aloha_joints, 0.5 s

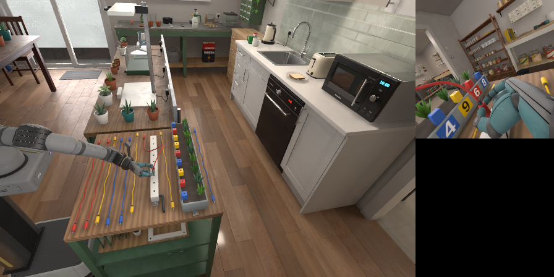R joints 33 73 41 95 22 -72 37, 653 -89 870, 95 6 -29, 6 -100 -1, 2, tips 15 28 90, 15 48 91, 5 37 53. Torso joints 564. Base. Camera 696 -763 1595, 22 75 -63, 97 -24 6
[0.583, 1.273, 0.712, 1.652, 0.376, -1.261, 0.637, 0.02, 0.015, 0.028, 0.090, 0.015, 0.048, 0.091, 0.005, 0.037, 0.053, 0.564, 0.000, 0.000, 0.000]

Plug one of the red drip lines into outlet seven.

[0.585, 1.270, 0.712, 1.657, 0.376, -1.262, 0.638, 0.01, 0.016, 0.041, 0.083, 0.018, 0.035, 0.083, 0.005, 0.037, 0.053, 0.564, 0.000, 0.000, 0.000]
